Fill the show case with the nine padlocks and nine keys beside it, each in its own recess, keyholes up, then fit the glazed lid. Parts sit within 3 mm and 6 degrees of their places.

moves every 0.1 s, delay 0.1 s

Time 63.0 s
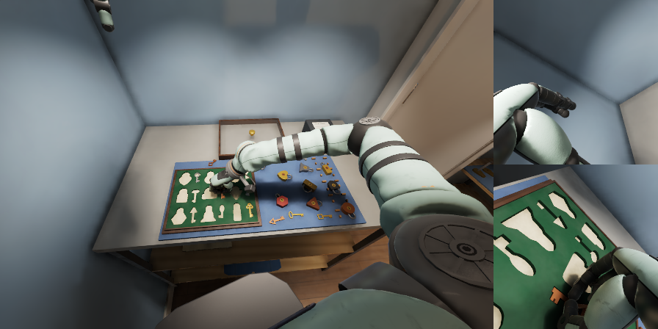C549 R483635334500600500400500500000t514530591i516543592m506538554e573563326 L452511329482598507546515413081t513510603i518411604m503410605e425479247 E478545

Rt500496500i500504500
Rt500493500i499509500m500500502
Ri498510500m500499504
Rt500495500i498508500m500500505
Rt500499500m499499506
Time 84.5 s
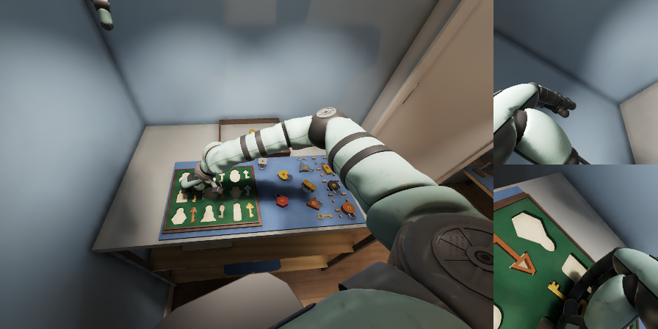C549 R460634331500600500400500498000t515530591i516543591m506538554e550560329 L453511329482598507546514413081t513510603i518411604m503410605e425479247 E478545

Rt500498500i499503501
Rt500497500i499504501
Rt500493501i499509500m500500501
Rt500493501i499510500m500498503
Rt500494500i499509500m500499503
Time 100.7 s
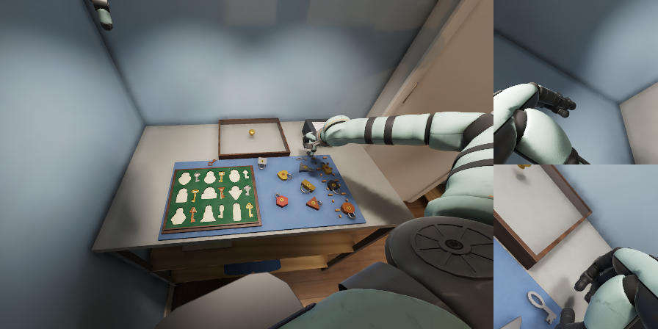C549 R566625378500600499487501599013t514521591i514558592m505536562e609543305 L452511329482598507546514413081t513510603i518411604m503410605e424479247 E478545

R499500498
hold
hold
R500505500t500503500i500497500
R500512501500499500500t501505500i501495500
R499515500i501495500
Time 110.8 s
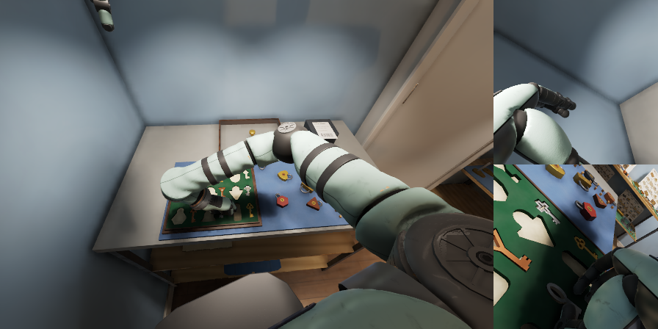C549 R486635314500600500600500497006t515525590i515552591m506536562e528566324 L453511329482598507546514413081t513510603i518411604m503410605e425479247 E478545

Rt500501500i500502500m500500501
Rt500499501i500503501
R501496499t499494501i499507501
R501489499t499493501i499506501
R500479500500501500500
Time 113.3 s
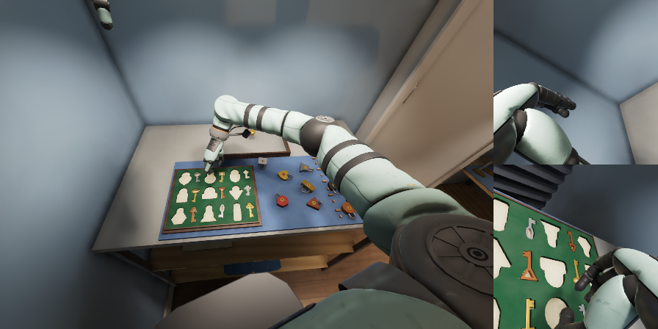C549 R477620350501600499439500421014t514521591i514558592m506536562e546565328 L453510329482598507546514413081t513510603i518411604m503410605e425479247 E478545

R495499517501534501500
R495499517501534501500e516495501
R495498517501534501500
R495498517501534500500
R495499517501534500500
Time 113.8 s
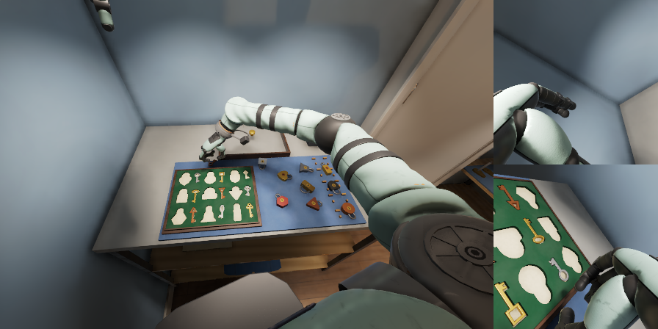C549 R475621360500600499403500475014t514521591i514558592m506536562e555563329 L453511329482598507546515413081t513510603i518411604m503410605e425479247 E478545

R494498517501533500500
R494499516501532500500
R495502515501530501500
R496508512501525501500e492489502
R497512507501518500500e489494501
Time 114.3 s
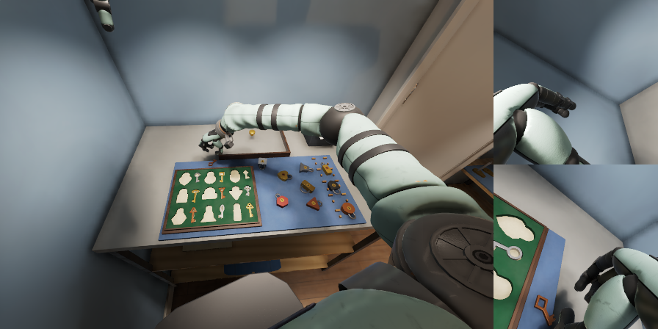C549 R472622370500600499406500534014t514521591i514558592m506536562e556557330 L453511329482598507546515413081t513510603i518411604m503410605e425479247 E478545

R498513503501510499500
R499511501501504499500
hold
R500500498501500500500
hold
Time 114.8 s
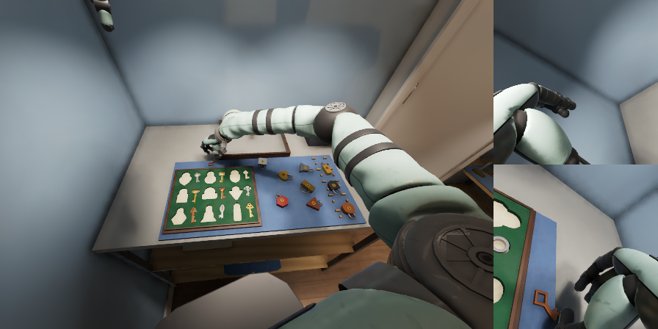C549 R471628372500600499412500547014t514521591i514558592m506536562e553557330 L453511329482598507546514413081t513510603i518411604m503410605e425479247 E478545

hold
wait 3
R500498497
hold
hold
hold
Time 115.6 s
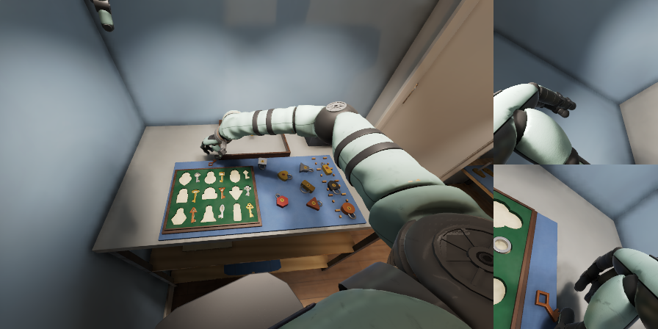C549 R471628372500600500412500547014t514521591i514558592m506536562e553557330 L453511329482598507546514413081t513510603i518411604m503410605e425479247 E478545

R500505499t501505500i501495500
R499513499
R499516498i500495500
R500515499t500502500i500495500
R500513499i501495500
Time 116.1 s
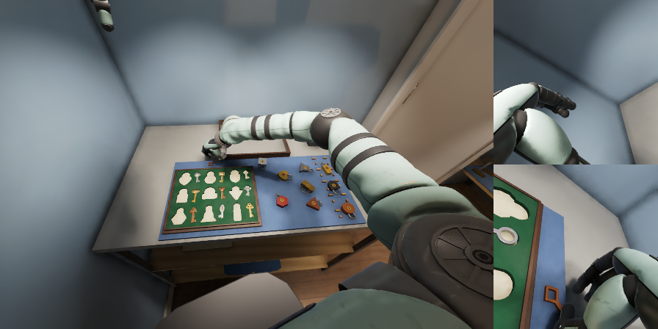C549 R471634372500600500412500547006t515526591i515552592m506536562e551560329 L453511329482598507546514413081t513510603i518411604m503410605e425479247 E478545

R500509498t500502500i501494500
Rt500502500i501494500
R500500498t500503500i501495500
R500499499t500504499i501496499
Rt500504499i500497499
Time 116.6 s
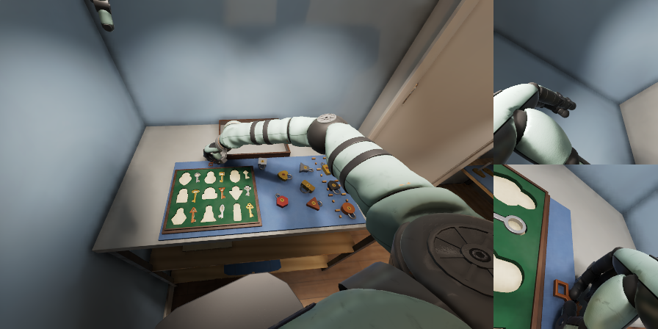C549 R471637372500600500412500547000t515528591i516545592m506536562e550564329 L453511329482598507546515413081t513510603i518411604m503410605e425479247 E478545

Rt500501499
R500499498t500503498i500497498m500500498
Rm500500497
Rt500504498i501496498
Rm500500497
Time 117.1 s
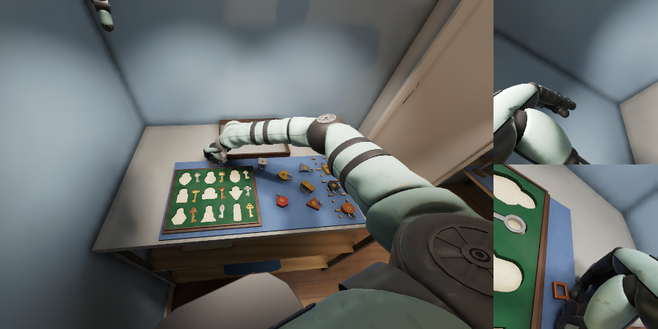C549 R471637372500600500412500547000t515529590i516543591m506536560e550564329 L453511329482598507546514413081t513510603i518411604m503410605e425479247 E478545

R500496498
R500490498m500500497
R501483499
R502474498500498500500
R504470496500493500500i500496498m500501498
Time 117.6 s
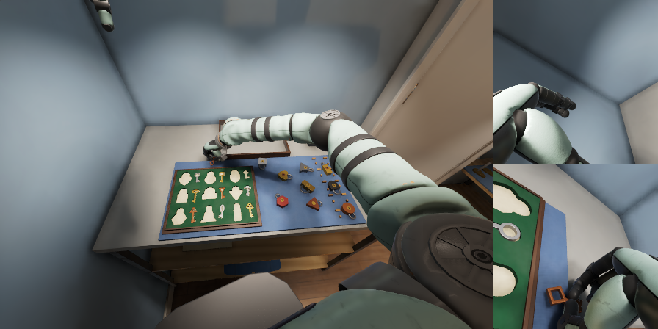C549 R471634372500600500412500547000t514530590i517543592m506537556e552561329 L453511329482598507546514413081t513510603i518411604m503410605e425479247 E478545

R510475493500485500500
R516483490500477500500
R519491488499473500500
R519496488499472500500
R519498489500472500500
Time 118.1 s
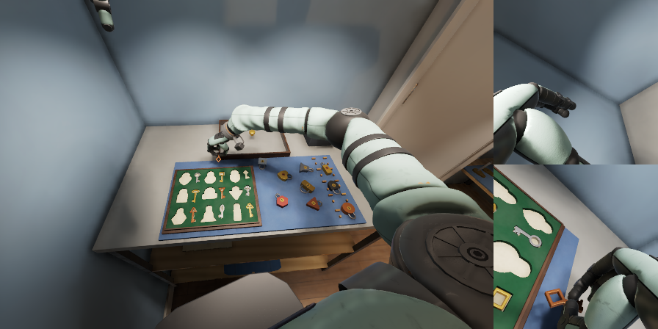C549 R479623368500600500401500512000t514530590i516543592m506538555e560560329 L453511329482598507546515413081t513510603i518411604m503410605e425479247 E478545

R519499488500472500500
R519499488499471500500
R519499488499471500500e497504500
R519499488499472500500
R519499488500472499500
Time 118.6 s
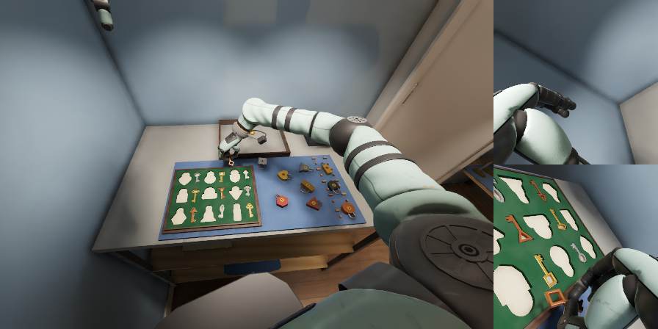C549 R489623362500600500409500459000t514530590i516543592m506538555e564564328 L453511329482598507546514413081t513510603i518411604m503410605e425479247 E478545

R519499488500471499500
R519499488499471500500
R519499487499472500500
R519499488500472499500
R519499488500471499500
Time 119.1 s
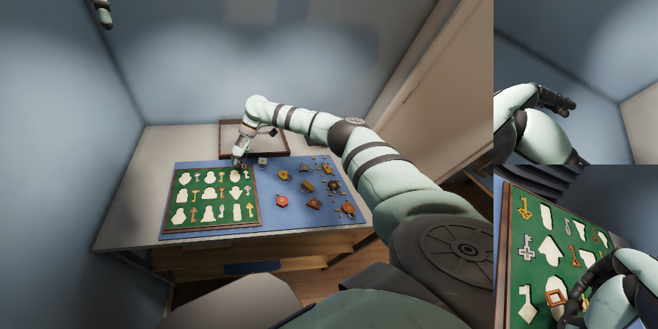C549 R499623357499600500438499422000t514530590i516542592m506538555e563565328 L453510329482598507546515413081t513510603i518411604m503410605e425479247 E478545

R519499488500471499500
R519499488500472499500e497495501
R519499488500472499500
R519499488500471499500t502505499i501496497
R519500488499471499500
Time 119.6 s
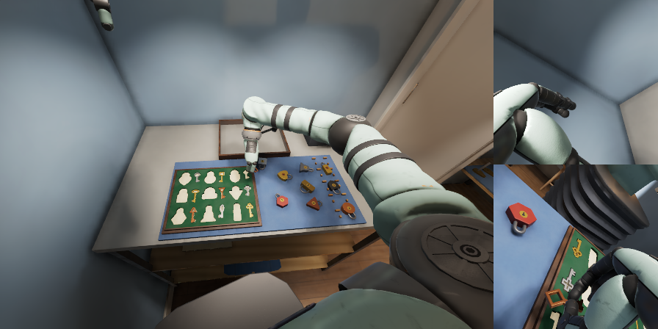C549 R510623351499600501492501400000t514530590i516542592m506537554e563564328 L453511329482598507546515413081t513510603i518411604m503410605e425479247 E478545

R519501488499472499500
R518505488500474499500
R515513490500479499500
R510519493500485499500
R505520496500492499500
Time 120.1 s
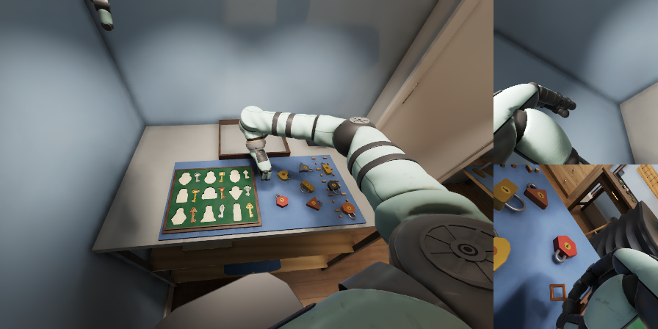C549 R519627346499600500535500406000t515530592i517541590m506537554e566565328 L453511329482598507546514413081t513510603i518411604m503410605e425479247 E478545

R501518498
R500513498t500505497i500499501
R499508499
R500505499
R501505499t499506497i500498500
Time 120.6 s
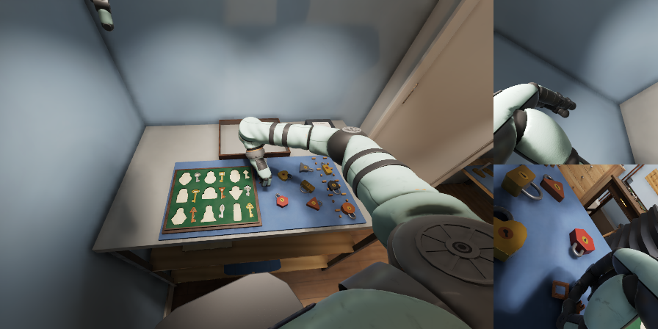C549 R520636345500600500541500409000t516530592i517539588m506537554e564570327 L453511329482598507546515413081t513510603i518411604m503410605e425479247 E478545

hold
Ri500500502
Ri500499500
hold
R500499498i500498499
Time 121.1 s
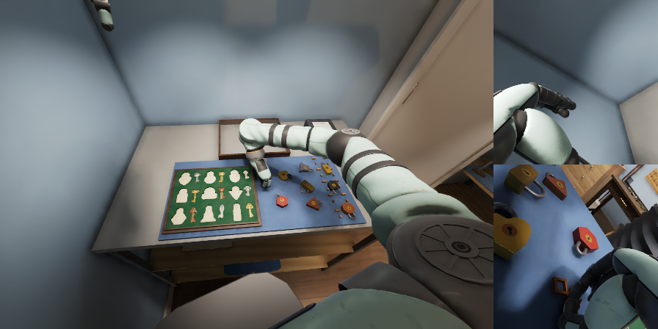C549 R520637345500600500541500409000t515531591i517540590m506537554e564571326 L453511329482598506546514413081t513510603i518411604m503410605e425479247 E478545

Ri500499499
Rt500501498i499503500m500500502
Rt500497499i499509502m500499506
Rt500495500i498511502m500499504
Ri498511502
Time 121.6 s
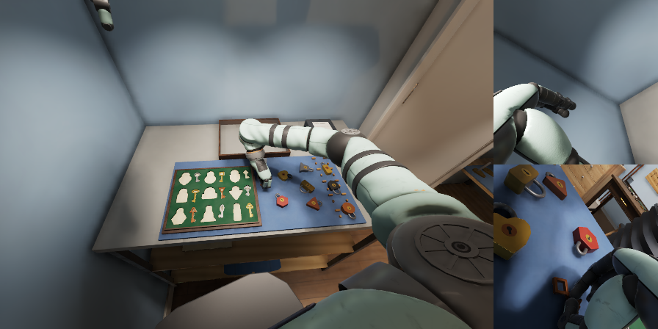C549 R520637345500600500541500409000t515531590i516543590m506537557e564571326 L453511329482598507546515413081t513510603i518411604m503410605e425479247 E478545

Ri498509502m499500502
Ri499504501
Ri500500501m500500503
Ri500498500
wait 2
R500490499t500495500i500504500
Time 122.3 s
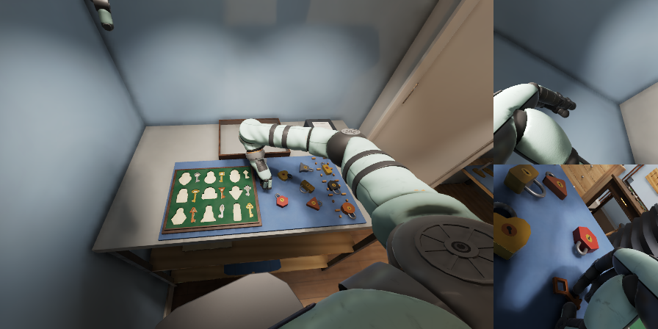C549 R520637345500600500541500409006t515526591i515553592m505536562e564572326 L453511329482598507546515413081t513510603i518411604m503410605e425479247 E478545

R500481499t500494500i500505499
R500470498500502500500
R500463499500506500500
R500469499500517500500
R500480499499529500500
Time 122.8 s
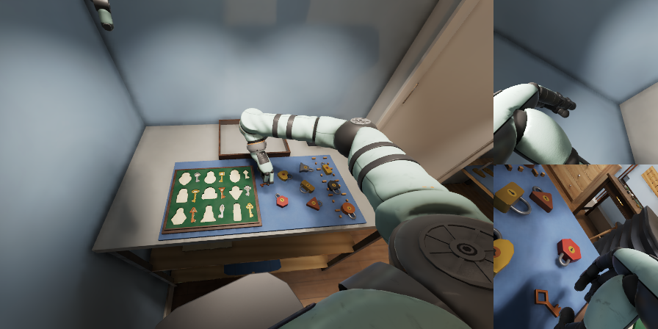C549 R520628345500600500539500408013t514521591i515557591m506536562e567563327 L453511329482598507546514413081t513510603i518411604m503410605e425479247 E478545

R501489499499534500500
R501495499500536500500
R501498499500537500500
R500499499500537501500
R500499499500536501500
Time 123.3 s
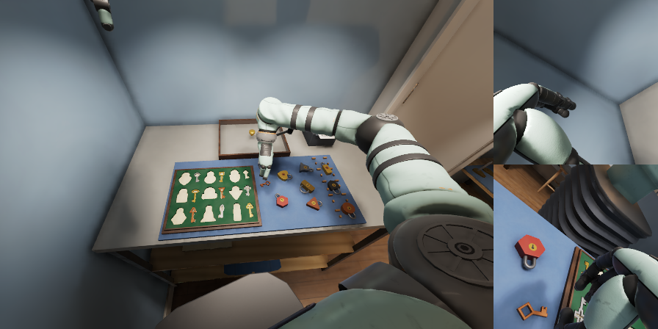C549 R521620345501600500476500403014t515521591i515558591m506536562e578561325 L453511329482598507546514413081t513510603i518411604m503410605e425479247 E478545

R501499499500536501500
R501499499500537500500
R500498498500537500500e526493487
R500498498501536501500
R500499499501536501500
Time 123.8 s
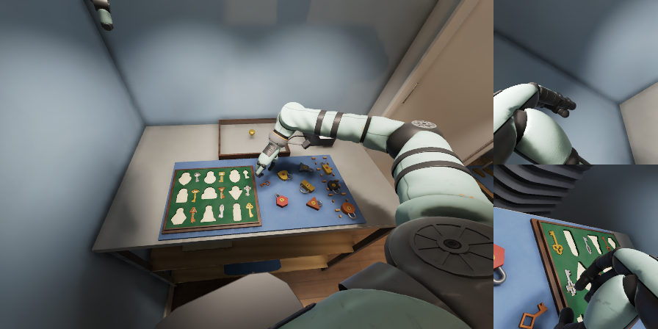C549 R521620345501600500423501436014t515521591i515558591m506536562e593559318 L452511329482598507546514413081t513510603i518411604m503410605e424479247 E478545

R500499499500537501500
R500499498500537501500
R501499498500537500500
R501499499500536500500
R500499498501536500500
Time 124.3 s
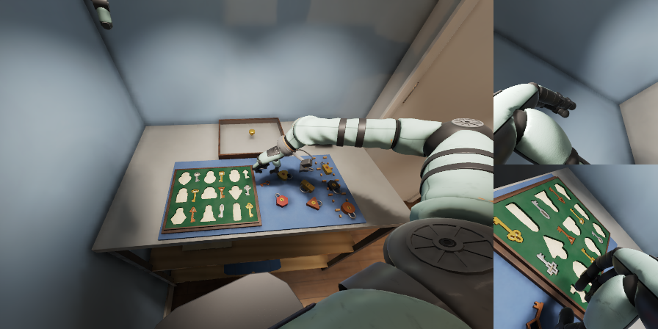C549 R521620345501600500400501501014t515521591i515558591m506536562e604553311 L452510329482598507546514413081t513510603i518411604m503410605e424479247 E478545

R499498498501537500500
R499498498500537500500
R499498499500536501500
R500499500501536500500
R501501500501535500500
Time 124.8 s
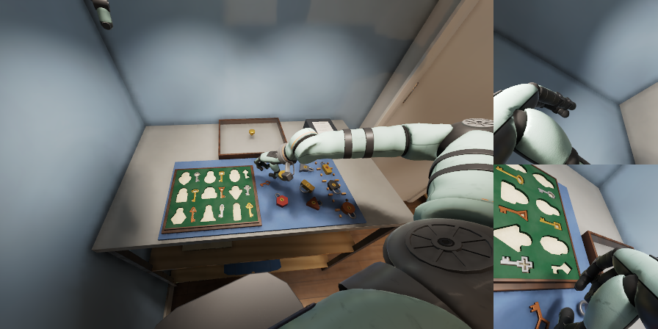C549 R521620345500600499428501569014t515521591i515558591m506536562e606553309 L452510329482598507546514413081t513510603i518411604m503410605e424479247 E478545

R500506499501530500500
R499511499501524499500
R500514499501515499500
R500514498500507499500
R500508498
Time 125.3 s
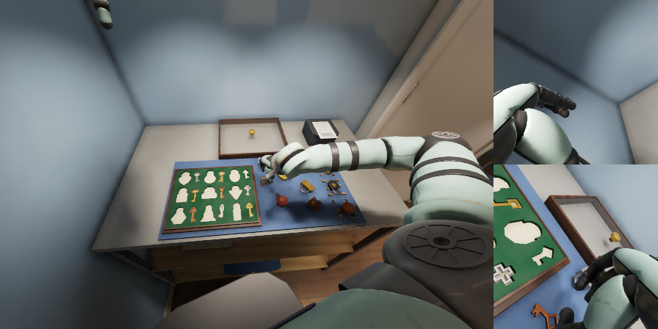C549 R522625345499600500469500595014t515521591i515558591m506536562e601562312 L452510329482598507546514413081t513510603i518411604m503410605e425479247 E478545

hold
hold
hold
R500505499t500505500i500496501
R501512500
